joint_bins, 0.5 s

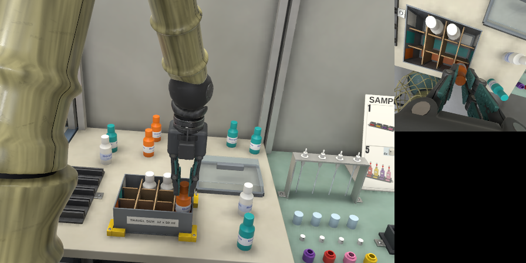R joints 160 15 -40 128 3 -28 -23, 446 -560 139, 0 0 -100, -37 -93 0, 19. Torso joints 592. Camera -192 -316 639, 81 -34 -47, -35 -93 7

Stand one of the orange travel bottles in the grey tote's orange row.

116 139 132 129 128 145 128 0 128
